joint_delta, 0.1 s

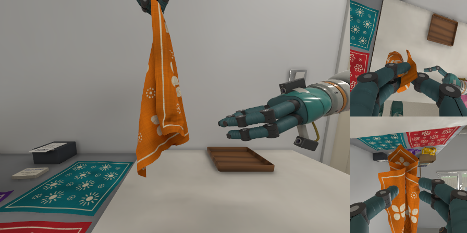R joints 48 72 -38 112 -40 43 23, 435 -105 1036, 9 95 -30, -100 10 0, 30, tips 0 -24 145, 12 23 147, -12 23 147. L joints 142 52 -91 85 -59 84 -17, 476 35 1264, 29 -15 -94, 16 -97 20, 0, tips 0 4 143, 12 -5 145, -12 -6 145. Torso joints 472. Base. Head 0 8. Camera 200 0 1084, 99 0 -14, 0 -100 0

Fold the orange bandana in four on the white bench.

R503489501482507532483499t500500500i500501500m500500500 L487507519504495502418500t500491495i500508496m500508497 B500500500
